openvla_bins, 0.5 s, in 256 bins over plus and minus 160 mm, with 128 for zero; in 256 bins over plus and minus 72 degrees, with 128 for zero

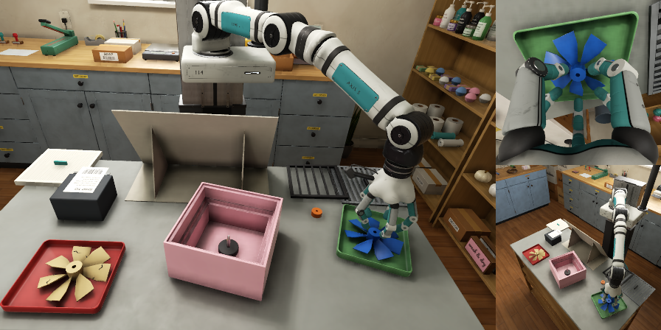R 332 143 767, -1 85 52, 99 -7 14, 60, tips 0 -38 146, 36 -12 147, 22 31 147, -22 31 147, -36 -12 147. Base. Camera 599, 5 -83 -56

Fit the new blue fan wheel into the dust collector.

128 130 129 128 128 128 97 128 128 128 128 128 128 128 128 128 128 128 128 128 128 128 128 128 128
